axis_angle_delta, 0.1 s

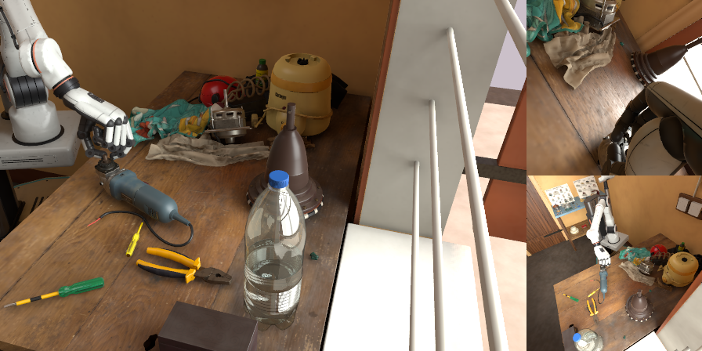R 374 -486 824, -4 -29 -96, 99 -11 -1, 0, tips 24 54 155, 26 79 157, 9 62 94, -14 58 84, -31 58 76. Base. Camera 589 -1586 1511, 14 81 -56, 99 -15 3

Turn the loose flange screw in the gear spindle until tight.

position: 0.1 0.0 0.0; rotation: 0.04 0.01 1.00 15.0; thumb: 0.0 0.0 0.0; index: 0.0 0.1 0.0; middle: 0.0 0.1 0.6; ring: 0.0 -0.2 0.4; little: 0.0 0.0 0.2
base: 0.0 0.0 0.0
